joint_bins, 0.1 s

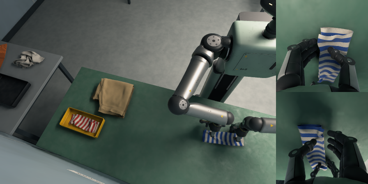R joints 82 28 -119 120 -65 -22 -1, 349 -120 51, 1 -1 -100, -100 -1 -1, 30, tips 0 -24 145, 23 23 146, 0 23 146, -23 22 146. L joints 76 15 -116 109 -66 -22 3, 347 44 19, 0 0 -100, 100 1 0, 30, tips 0 25 145, 23 -23 147, 0 -23 147, -23 -23 147. Torso joints 823. Base. Camera 753 -423 1280, -45 -17 -88, -17 98 -10

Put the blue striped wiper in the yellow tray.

128 125 129 126 127 129 129 56 128 124 129 128 130 128 128 130 128 128 130 128 128 128 128 128 128 128 128 67 128 128 128 128 128 128 128 128 128 128 128 128 128 128 128 128
